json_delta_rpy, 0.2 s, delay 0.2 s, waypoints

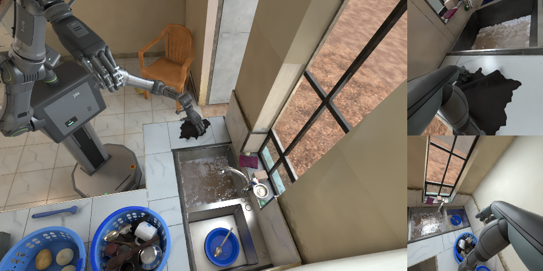R 590 -20 1659, 0 0 -100, 100 0 0, 114, tips 18 -13 147, 25 124 148, 5 125 149, -15 125 145, -33 123 122. L 578 509 822, -20 -2 -98, -98 -2 20, 114, tips 18 33 136, 25 -143 135, 5 -141 137, -15 -144 132, -34 -139 110. Camera 1111 -316 2103, -26 52 -81, 83 55 8

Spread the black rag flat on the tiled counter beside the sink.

{"right": {"position": {"x": 1.1, "y": 0.7, "z": -0.4}}, "left": {"position": {"x": 15.6, "y": -10.3, "z": -6.0}, "rotation": {"roll": 0.3, "pitch": 1.8, "yaw": 6.7}, "thumb": {"thumb_x": 0.2, "thumb_y": 0.2, "thumb_z": -0.2}, "index": {"index_x": 0.8, "index_y": 0.2, "index_z": 0.0}, "middle": {"middle_x": -1.0, "middle_y": -8.0, "middle_z": 0.0}, "ring": {"ring_x": 0.0, "ring_y": 0.4, "ring_z": -0.3}, "little": {"little_x": -0.5, "little_y": -1.6, "little_z": -1.7}}}
